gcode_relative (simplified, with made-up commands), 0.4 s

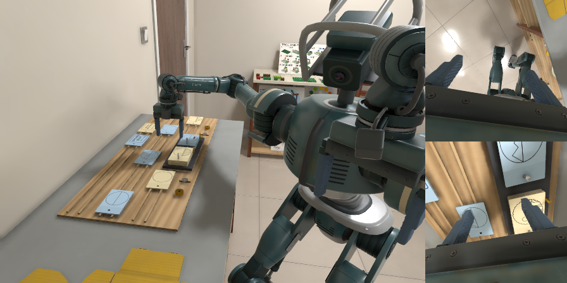R 223 -576 99, 1 1 -100, -69 73 0, 84. L 357 215 309, 0 0 -100, 0 -100 0, 110. Base. Camera 717 336 560, -55 -71 -43, -79 61 2

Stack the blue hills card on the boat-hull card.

T1 G91 G1 X81.3 Y1.0 Z-14.7 A0.1 B0.1 C-0.5 S83.6
